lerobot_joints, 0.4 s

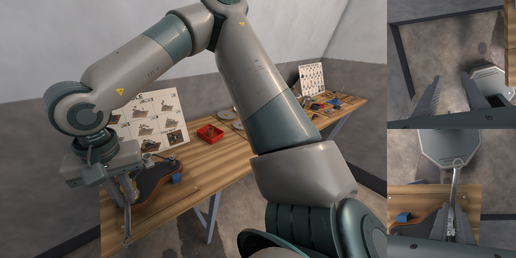R joints 129 19 -106 130 -61 67 116, 381 -37 135, 0 -1 -100, 30 95 -1, 13. L joints 109 50 -86 108 108 -103 53, 543 279 184, 0 0 -100, -14 -99 0, 44. Torso joints 574. Base. Head -38 35. Camera 124 -54 487, 65 -51 -57, -62 -79 0
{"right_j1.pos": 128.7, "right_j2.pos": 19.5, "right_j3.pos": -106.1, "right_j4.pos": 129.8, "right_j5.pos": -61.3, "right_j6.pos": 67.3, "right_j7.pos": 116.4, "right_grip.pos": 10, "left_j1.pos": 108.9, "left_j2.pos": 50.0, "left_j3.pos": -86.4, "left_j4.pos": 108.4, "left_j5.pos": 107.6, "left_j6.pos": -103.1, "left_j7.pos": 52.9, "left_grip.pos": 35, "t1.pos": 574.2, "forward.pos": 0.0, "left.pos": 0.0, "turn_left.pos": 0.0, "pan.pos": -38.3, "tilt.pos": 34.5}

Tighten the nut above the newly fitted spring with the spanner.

{"right_j1.pos": 129.3, "right_j2.pos": 18.9, "right_j3.pos": -106.7, "right_j4.pos": 129.3, "right_j5.pos": -61.2, "right_j6.pos": 66.4, "right_j7.pos": 120.7, "right_grip.pos": 0, "left_j1.pos": 108.9, "left_j2.pos": 50.0, "left_j3.pos": -86.4, "left_j4.pos": 108.4, "left_j5.pos": 107.6, "left_j6.pos": -103.1, "left_j7.pos": 52.8, "left_grip.pos": 35, "t1.pos": 574.2, "forward.pos": 0.0, "left.pos": 0.2, "turn_left.pos": 0.0, "pan.pos": -38.2, "tilt.pos": 34.5}
